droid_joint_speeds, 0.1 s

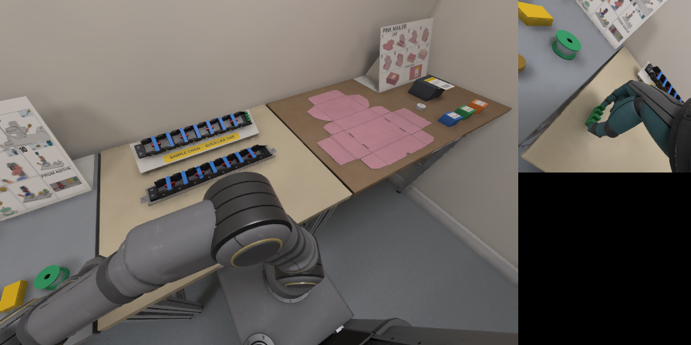R joints -63 16 20 102 -47 66 103, 232 401 877, 0 0 -100, 100 0 0, 22, tips 13 14 105, 13 62 106, 5 36 62. Torso joints 409. Base. Head -27 52. Camera 6 125 1375, 55 -29 -78, -46 -89 0

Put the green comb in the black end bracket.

[0.00, 0.00, 0.00, 0.00, 0.00, 0.00, 0.00, 0.93, 0.000, 0.038, -0.007, 0.005, -0.034, -0.003, 0.000, 0.000, -0.010, 0.000, 0.000, 0.000, 0.00, 0.00, 0.00]
